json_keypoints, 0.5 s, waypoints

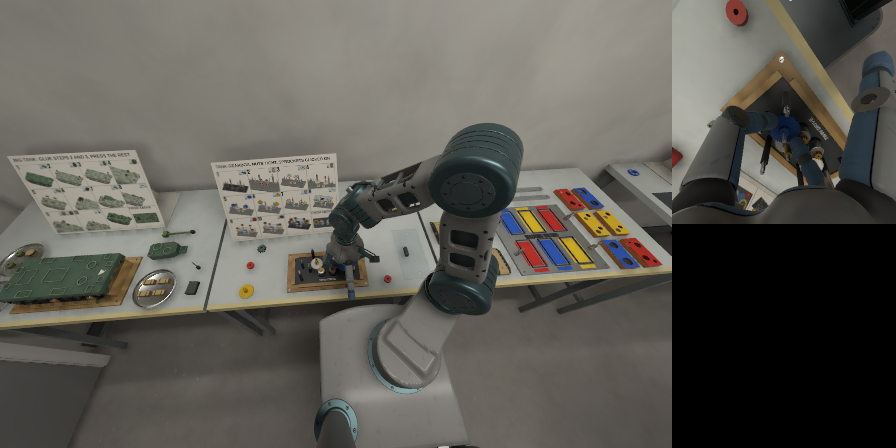R 339 109 68, 0 0 -100, -10 99 0, 30, tips 0 -25 157, 119 0 142, 0 25 157, -120 0 141. Base. Camera 12 158 754, 58 -4 -82, -7 -100 0
{"arm": {"points": [338.2, 108.9, 188.4, 341.1, 83.7, 68.4, 336.0, 133.9, 68.4], "thumb": [0.0, -24.6, 157.3], "index": [119.4, 0.0, 142.2], "middle": [0.0, 24.8, 157.4], "ring": [-120.4, 0.0, 141.5]}, "base": [0.0, 0.0, 0.000]}

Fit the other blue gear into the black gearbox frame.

{"arm": {"points": [338.1, 108.9, 202.4, 341.1, 83.4, 82.4, 335.9, 134.2, 82.4], "thumb": [0.0, -24.8, 157.1], "index": [124.1, 0.0, 137.8], "middle": [0.0, 25.0, 157.5], "ring": [-123.8, 0.0, 137.9]}}
